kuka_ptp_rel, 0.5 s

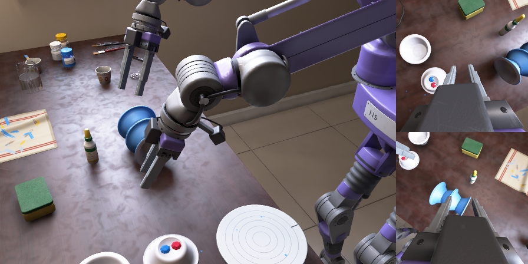R joints 17 42 108 26 67 -51, 680 -296 179, 41 28 -87, 47 -88 -6, 50. L joints -14 53 105 7 60 -4, 725 -40 126, 37 -22 -90, -30 -95 11, 30. Torso joints 317. Camera 848 476 630, -33 -73 -60, -91 41 1

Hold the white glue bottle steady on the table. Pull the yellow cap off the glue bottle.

R: PTP_REL {A1 1.18, A2 19.79, A3 -0.38, A4 11.47, A5 -1.29, A6 -15.26}
L: PTP_REL {A1 -3.03, A2 -0.69, A3 5.35, A4 9.38, A5 -14.40, A6 -13.36}
